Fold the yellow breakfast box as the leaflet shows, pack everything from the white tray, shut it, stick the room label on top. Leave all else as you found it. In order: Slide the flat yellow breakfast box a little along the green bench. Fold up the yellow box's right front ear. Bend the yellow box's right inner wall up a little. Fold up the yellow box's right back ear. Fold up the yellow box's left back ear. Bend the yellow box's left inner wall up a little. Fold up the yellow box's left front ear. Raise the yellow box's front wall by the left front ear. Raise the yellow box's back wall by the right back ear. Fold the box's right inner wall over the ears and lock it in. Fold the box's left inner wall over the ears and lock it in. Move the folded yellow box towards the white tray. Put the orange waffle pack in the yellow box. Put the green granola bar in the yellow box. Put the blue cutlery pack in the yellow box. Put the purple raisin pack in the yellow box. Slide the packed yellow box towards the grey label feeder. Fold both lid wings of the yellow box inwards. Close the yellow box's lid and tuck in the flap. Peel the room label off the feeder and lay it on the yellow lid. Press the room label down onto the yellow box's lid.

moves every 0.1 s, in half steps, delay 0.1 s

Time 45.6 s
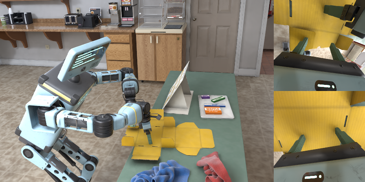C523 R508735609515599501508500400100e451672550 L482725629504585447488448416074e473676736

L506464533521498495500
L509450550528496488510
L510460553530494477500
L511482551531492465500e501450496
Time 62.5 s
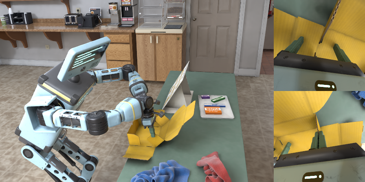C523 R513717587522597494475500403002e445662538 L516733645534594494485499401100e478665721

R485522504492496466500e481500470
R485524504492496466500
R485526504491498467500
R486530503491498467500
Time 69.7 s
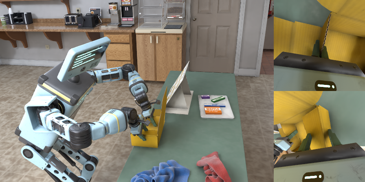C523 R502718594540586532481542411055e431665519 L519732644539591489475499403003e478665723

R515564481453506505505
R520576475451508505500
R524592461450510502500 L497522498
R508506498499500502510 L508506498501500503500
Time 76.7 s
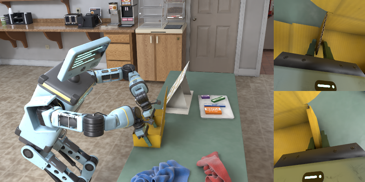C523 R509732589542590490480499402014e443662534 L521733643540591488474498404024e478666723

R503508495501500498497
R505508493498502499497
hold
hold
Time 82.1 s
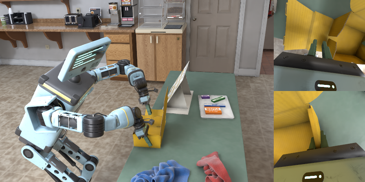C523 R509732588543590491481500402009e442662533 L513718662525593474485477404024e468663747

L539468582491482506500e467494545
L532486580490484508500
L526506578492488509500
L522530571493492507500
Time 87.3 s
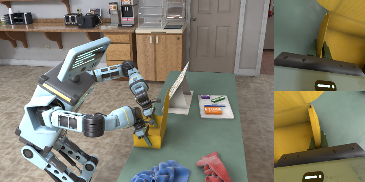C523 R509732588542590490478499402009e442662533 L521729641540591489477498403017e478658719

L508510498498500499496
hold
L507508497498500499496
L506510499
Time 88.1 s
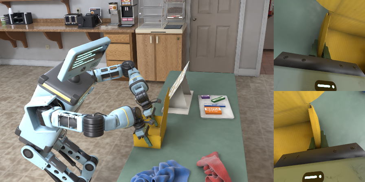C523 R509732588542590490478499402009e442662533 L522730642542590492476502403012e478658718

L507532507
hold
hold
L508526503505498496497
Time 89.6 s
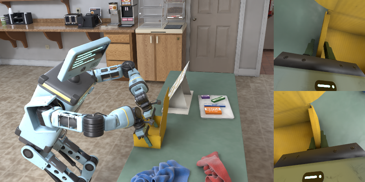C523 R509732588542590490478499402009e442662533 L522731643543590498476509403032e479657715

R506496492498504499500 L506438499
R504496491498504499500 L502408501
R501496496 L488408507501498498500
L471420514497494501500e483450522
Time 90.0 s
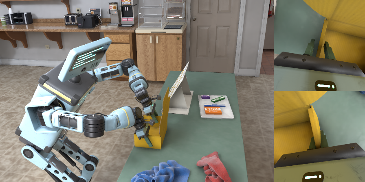C523 R510732586542590489476499403009e442662533 L522720642544590499477510403032e478652716

R503496499 L454436524496490502518
R511484495 L446454543491478506500
R521472490501502498500 L444472561485464511500
R540476484 L444484575481454514500
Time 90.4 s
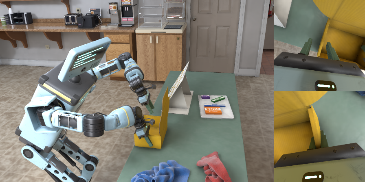C523 R511730586542590488476499403009e442661533 L514705648543590499485506401050e474643724

R559488475500502500500 L446490582478450514500
R567494469500502500500 L448490583477448516500
R571496466501504498500 L447492585477446516500e452508588
R574498466 L445490584477446516500
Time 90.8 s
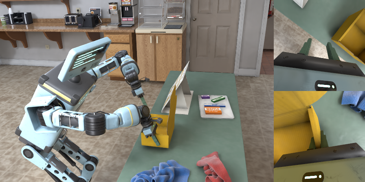C523 R522727580542590488475498403009e444661536 L502702665534594498521491403050e466644742

R575498464501502498500 L446490582477446516500
R576498467501502498500 L446492582476448517500
R575496469499504497500 L449490582477448516500e429548582
R566496470 L454490575481452514500e433546566
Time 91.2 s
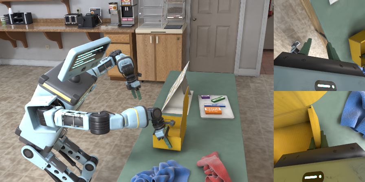C523 R539727573541590487472499404009e448665544 L491699683524597493558480421050e453648761

R560496473501502498500 L459494564484460513500e434532554
R549498478501502498500 L466494550485468511500e443528541
R525500488 L482496529493482507500e471522521
Le494508505
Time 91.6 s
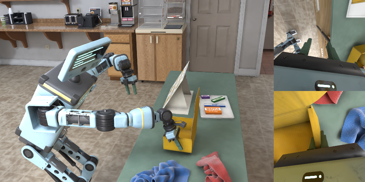C523 R551726566541590486470499404009e454669558 L482697697518597487581477446050e439657774

hold
L499500497500500500500
R502500501 L500502500
hold
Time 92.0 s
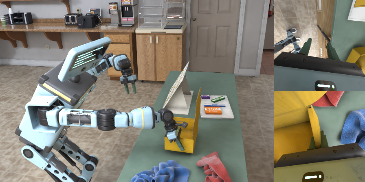C523 R552727566541590486470499405009e454669559 L481697698518598487583478448050e438658774

hold
hold
hold
R499498502
R497498501
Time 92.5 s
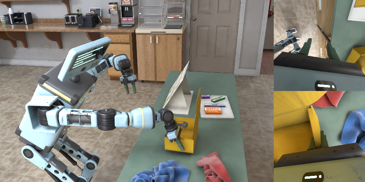C523 R552726566542590486470498405009e454669560 L481697699518598486583478448050e438658775

hold
hold
hold
B501501500
B509505501
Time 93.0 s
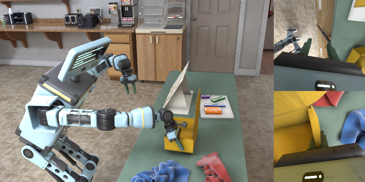C523 R552726566542590486470498405009e454669559 L481697699518597486583478448050e438658775

B522511502
B535517504
R508506503 B545522505
B551525505
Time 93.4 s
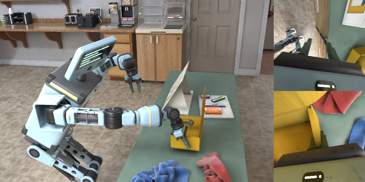C523 R564726571542590486471499404009e463669562 L492697703518597487583478449050e446658778

B553526505
B551525505
B545522505
B535517504
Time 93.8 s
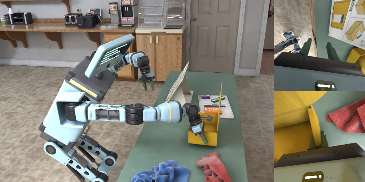C523 R590726581542590487473498404009e489669570 L516698711518598487584478450050e468658785

B523511502
L494496498
hold
hold
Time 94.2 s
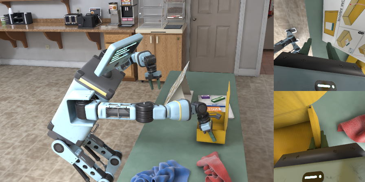C523 R600727584542590487473498404009e501669575 L525698715518598487584478451050e479658789

hold
hold
hold
hold
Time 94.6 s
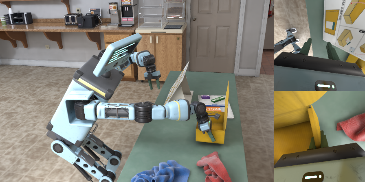C523 R599726584542590487473498404009e501669574 L524698714518598487584478451050e479658789

hold
hold
R504520498
R506538495500500500521
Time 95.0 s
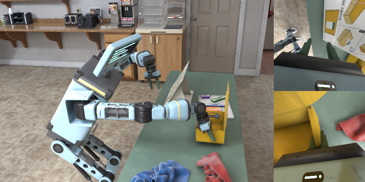C523 R599726584542590487473499404009e501669574 L524697714518597487584478451050e479658789

R503530495
hold
hold
R500492500
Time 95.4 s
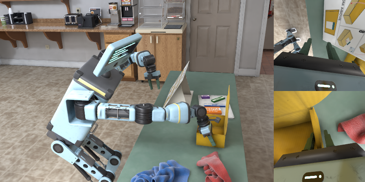C523 R599731583542590487473498404030e501672576 L524697714518597487584478451050e479658789

R501456503
R498418503
R485404504
R469414506
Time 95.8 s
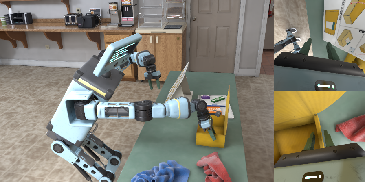C523 R599719584542590487473498404030e501667575 L524697714518597487584478451050e479658789

R451432498501504503500
R434450487502508504540
R424470465504512505540
R421484446505514506540
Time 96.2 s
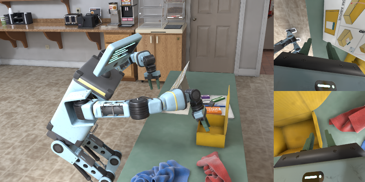C523 R588705583541590486469499405043e496657561 L524697714518597487584478451050e479658789

R419492435506518509540
R418494432506520509540
R418494432506520509529
R418494432506518509500
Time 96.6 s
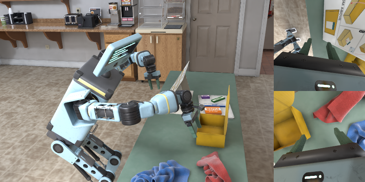C523 R570703569535592484457501410101e485653543 L524697714518597487584478451050e479658789

R419494430506518509500
R419494430506520509500e436496442
R418496429506520509500e429494444
R418494432504520508500e428498449
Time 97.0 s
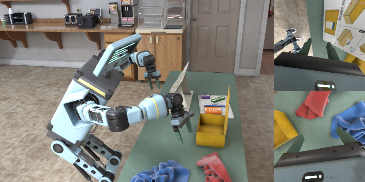C523 R552701554528595484445502417108e471652529 L524697714518597487584478451050e479658789

R418494432504520508500
R418492432506518509500
R419494430506518509500
R421492431507520507500
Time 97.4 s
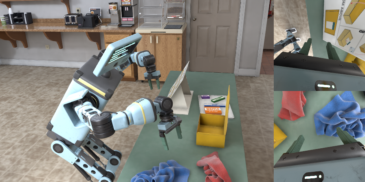C523 R534699539520597484433502425108e455653518 L524697714518597487584478451050e479658789

R420492433507520507500
R420492433504518508500
R420492433504518508500
R420492433504520508500
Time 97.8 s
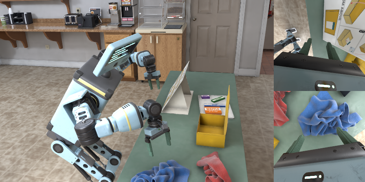C523 R517697525514598486423501436108e439657512 L524697714518597487584478451050e479658789

R420492433504520508500
R425492439504518508500
R454496461504510505500
hold
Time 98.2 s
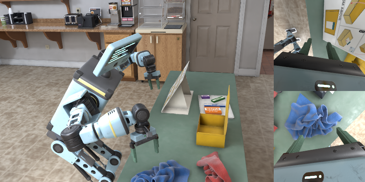C523 R500695511507599488415499447108e424662509 L524697714518597487584478451050e479658789

R500500500
hold
hold
B501501505
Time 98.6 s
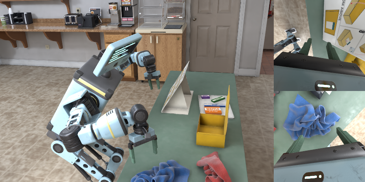C523 R500695511506599488415499447108e423662509 L524697714518597487584478451050e479658789

B504504514
B508507525
B511510536
B514512545
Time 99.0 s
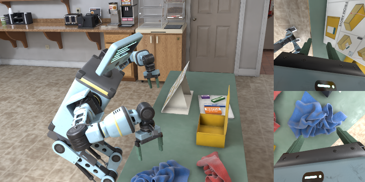C523 R510695517507599489418499443108e431662510 L523697722519597488587478455050e475658793

B516515553
B518517560
B519519567
B521521572
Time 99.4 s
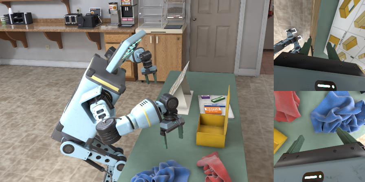C523 R540695542509599490429499430108e461662521 L519697746520597491593478470050e461658807

B522522576
B523522578
B523523579
B523523579
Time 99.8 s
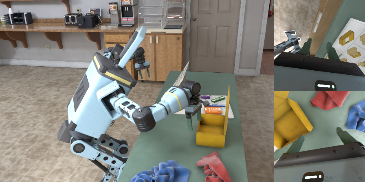C523 R574695584511599492447499415108e501662544 L507697777522597496597478493050e436658823

B522522578
B522521575
B521520571
B519518565
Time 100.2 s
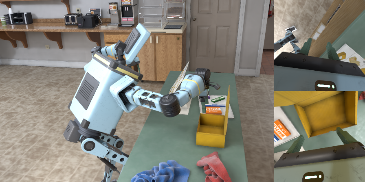C523 R597695632512599495468499405108e536662577 L487697805522597501596478515050e407658833

B517516558
B515514550
B512512541
B509509532
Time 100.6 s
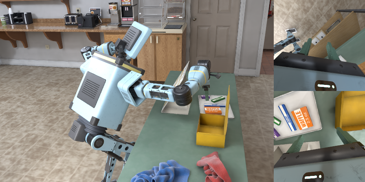C523 R607695670513599497484499401108e557662608 L469697822522597505592478531050e384658836

B507506522
B504503512
hold
hold
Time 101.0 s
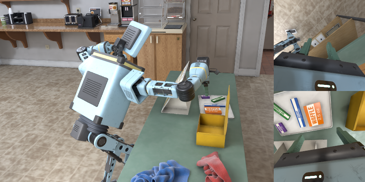C523 R609695683513599498490499401108e564662621 L462698827521597506590478537050e375658836

hold
hold
hold
R520524506
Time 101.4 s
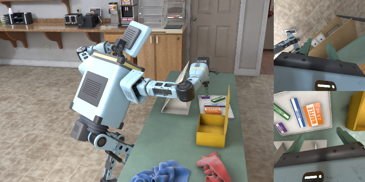C523 R609695683513599498490499401108e564662620 L462697826521597506590478537050e375658836

R541548511
R549560514502500501500
R549558514
R547558513
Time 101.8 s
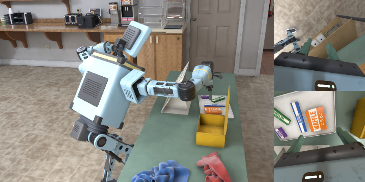C523 R617705685512599498490500401108e566663623 L462697826521598506590478537050e375658836

R543552512500502500500
R526532508
R509512504
hold
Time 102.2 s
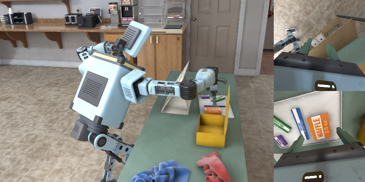C523 R624714687512599498489499401108e569664629 L462697826521598506590478537050e375658836

hold
hold
hold
R501530498
R502562497500498500500
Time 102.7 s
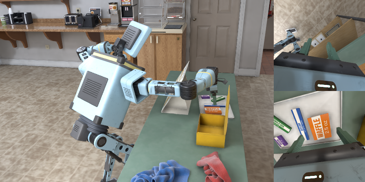C523 R624714687512599498489500401108e569664629 L462697826521597506590478537050e375658836

R501570496
R501562498
R500554500
R500546500e502502501
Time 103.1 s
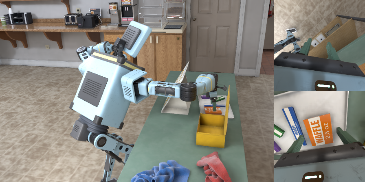C523 R624728686512599498490499400108e569667628 L462697826521598506590478537050e375658836

R500526500
R500508500
hold
R500500500500500500496
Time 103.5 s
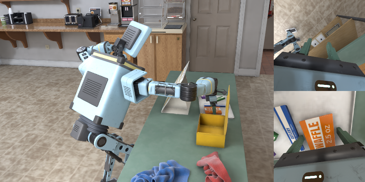C523 R624734686512599498490500400108e569668629 L462697826521597506590478537050e375658836

hold
R500500500500500500496
hold
R500500500500500500496
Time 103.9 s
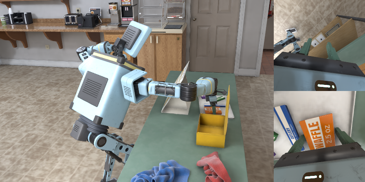C523 R624734686512599498490500400100e569668629 L462697826521597506590478537050e375658836

hold
R500500500500500500496
hold
R500500500500500500496
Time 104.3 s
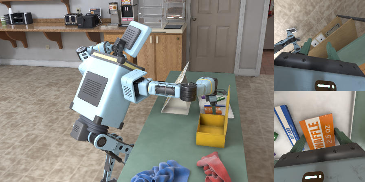C523 R624734686512599498490500400092e569668629 L462697826521597506590478537050e375658836

hold
R500500500500500500496
hold
R500500500500500500496
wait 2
R500466500
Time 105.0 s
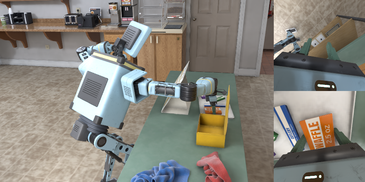C523 R624734686512599498490500400089e569668629 L462697826521597506590478537050e375658836

R499434497
R492422490502502501500
R486428478
R474444456500504500500
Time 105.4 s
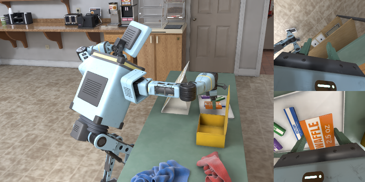C523 R623721685512599499489500401089e568666627 L462697826521597506590478537050e375658836

R465460435500506500500
R456472422499508502500
R453476417499510502500
R452480414500510500500
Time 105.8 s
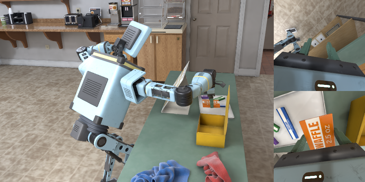C523 R615712671512599498484500401089e560667616 L462697826521597506590478537050e375658836

R452482414500508500500
R460486412499508502500e440528449
R473490409499508502500e447532461
R487498406501506503500e448520462
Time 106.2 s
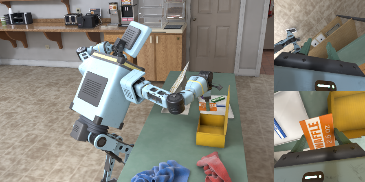C523 R606709651512599497478500403089e547672603 L462698826521597506590478537050e375658836

R497506406502506501500e451508469
R502512405500506500500e454504471
R508516411498506499500e463506480
R507538430e467512485
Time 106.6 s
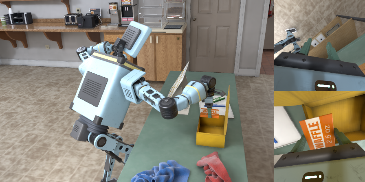C523 R605710631511599497473500404089e536675595 L462698826521598506590478537050e375658836

R507556454500502500500e478508490
R506576477500502500500e481508492
R503584492e491508496
R503574499e492506497
